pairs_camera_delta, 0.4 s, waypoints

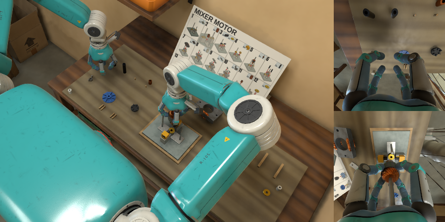R 24 9 1038, -5 54 84, -99 5 -9, 33, tips 0 -23 123, 26 0 122, 0 23 123, -21 0 122. L -243 -168 1184, -5 54 84, 99 -5 9, 32, tips 0 23 123, 22 0 123, 0 -22 123, -23 0 123. Base. Camera 1034, 6 -54 -84

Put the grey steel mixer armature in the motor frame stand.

R: position x=-3 y=+15 z=+18 rotation rx=-0.7 ry=-0.7 rz=+0.4 grip=-14 thumb thumb_x=+0 thumb_y=+32 thumb_z=-21 index index_x=-43 index_y=+1 index_z=-32 middle middle_x=+2 middle_y=-42 middle_z=-34 ring ring_x=+39 ring_y=+1 ring_z=-30 | L: position x=+0 y=+0 z=+0 thumb thumb_x=+0 thumb_y=+0 thumb_z=+0 index index_x=+0 index_y=+0 index_z=+0 middle middle_x=+0 middle_y=+0 middle_z=+0 ring ring_x=+0 ring_y=+0 ring_z=+0
